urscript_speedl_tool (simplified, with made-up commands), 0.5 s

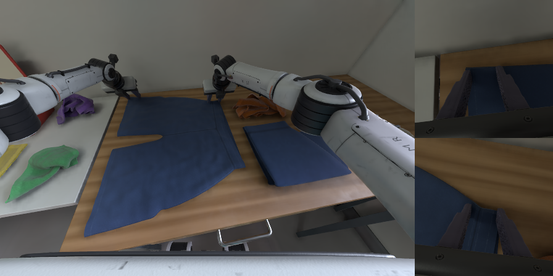R 34 416 605, -10 84 54, 98 1 18, 45. L -389 416 638, -11 79 61, 98 0 18, 44. Base. Head 0 50. Camera 1223, 0 77 64, 100 0 0

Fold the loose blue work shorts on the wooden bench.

right: speedl(in_tool([-0.004, 0.000, 0.005, -0.01, 0.00, 0.01]), a=5)
right: rq_move(171)
left: speedl(in_tool([-0.005, 0.000, 0.006, 0.00, 0.00, 0.00]), a=5)
left: rq_move(167)
set_base([0.000, 0.000, 0.000])
set_head([0.00, 0.00])
